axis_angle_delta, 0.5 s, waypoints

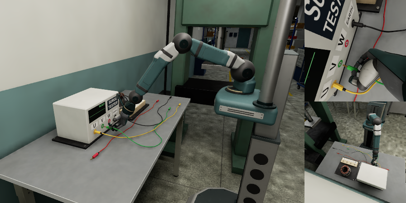R 648 356 54, 44 75 -49, 12 -59 -80, 2, tips 17 34 106, 18 57 108, 6 45 63. Base. Camera -16 1090 572, 45 -83 -34, -87 -49 2

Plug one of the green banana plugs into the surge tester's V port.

position: 0.9 0.0 0.1; rotation: 0.40 -0.92 0.01 1.3; gripper: 0.0; thumb: 0.1 0.4 -0.1; index: 0.1 -0.6 -0.3; middle: 0.0 0.0 0.0
base: 0.0 0.0 0.0
